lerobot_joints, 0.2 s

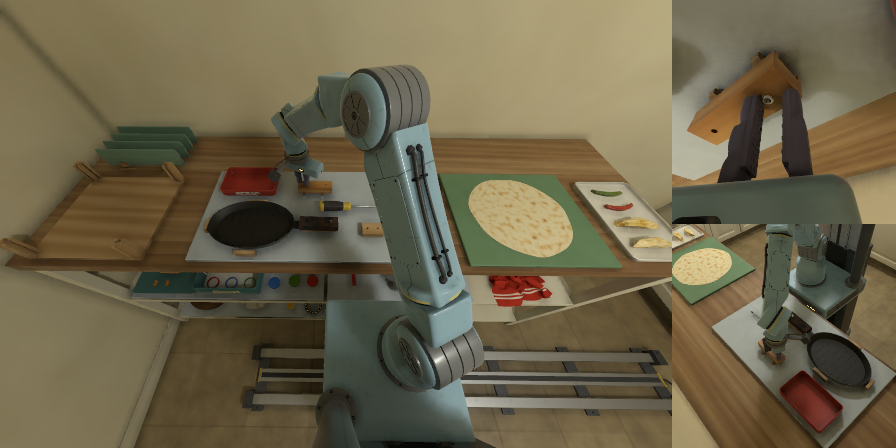R joints -24 39 14 89 -28 63 50, 535 305 62, 0 0 -100, 44 90 0, 17. Torso joints 474. Camera 11 185 589, 55 0 -83, 1 -100 0
{"j1.pos": -23.5, "j2.pos": 39.2, "j3.pos": 14.2, "j4.pos": 88.7, "j5.pos": -27.7, "j6.pos": 62.6, "j7.pos": 50.1, "grip.pos": 24, "t1.pos": 474.4}

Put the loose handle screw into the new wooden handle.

{"j1.pos": -24.2, "j2.pos": 36.4, "j3.pos": 13.0, "j4.pos": 89.5, "j5.pos": -26.5, "j6.pos": 64.6, "j7.pos": 53.8, "grip.pos": 24, "t1.pos": 474.5}
